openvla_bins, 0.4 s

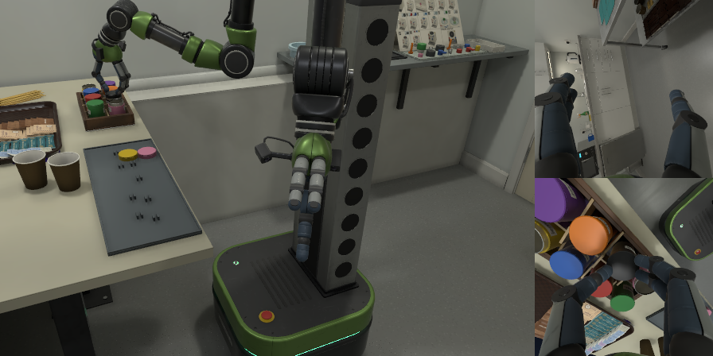R -483 -281 1402, -2 87 50, 96 15 -22, 30, tips 0 -24 144, 12 23 146, -12 23 146. L 48 67 599, -15 83 -54, 5 55 83, 126, tips 0 75 145, 12 -74 147, -12 -74 147. Base. Camera 1306, 3 -87 -50

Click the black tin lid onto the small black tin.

127 139 134 128 128 128 30 128 128 128 128 128 128 128 128 128 128 128 128 128 128 128 255 128 128 128 128 128 128 128 128 128 128 128 128
